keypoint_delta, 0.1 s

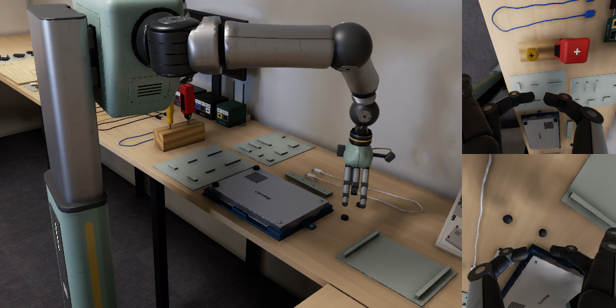R 364 659 1194, 0 100 -1, -22 -1 -98, 32, tips 0 -26 129, 23 102 130, 0 24 131, -23 101 131. L -169 496 1646, 0 100 0, 86 0 51, 12, tips 0 16 129, 23 -103 129, 0 -14 130, -23 -103 129. Base. Camera 1532, 1 42 91, 100 -2 0

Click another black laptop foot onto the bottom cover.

R526527533493500497508500504t500500500i500501500m500500500r500502498 L500500500505500503497500498t500500500i500500500m500500500r500500500 B500500500
